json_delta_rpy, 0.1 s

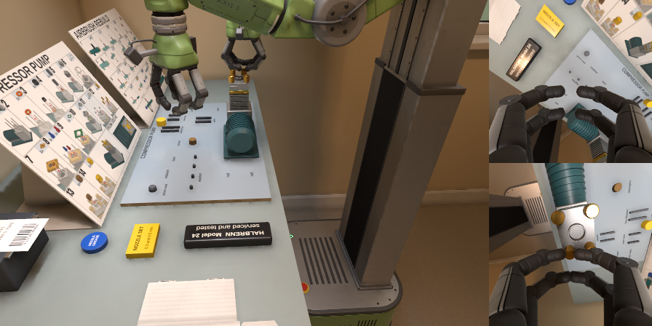R 345 -72 998, -1 -12 -99, 99 -16 1, 10, tips 19 -13 131, 18 12 131, -18 5 130, -18 -6 130. L 490 239 1011, 0 0 -100, 65 -76 0, 15, tips 19 15 131, 18 -16 131, -18 -15 130, -18 15 130. Base. Camera 389 846 1278, -4 -83 -55, -100 5 0

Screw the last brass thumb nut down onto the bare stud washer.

{"right": {"grip": 0.00, "thumb": {"thumb_x": 0.4, "thumb_y": -1.2, "thumb_z": 0.6}, "index": {"index_x": 1.0, "index_y": 3.0, "index_z": 0.9}, "middle": {"middle_x": 0.0, "middle_y": 3.3, "middle_z": 1.2}, "ring": {"ring_x": 0.0, "ring_y": -3.3, "ring_z": 1.2}}}
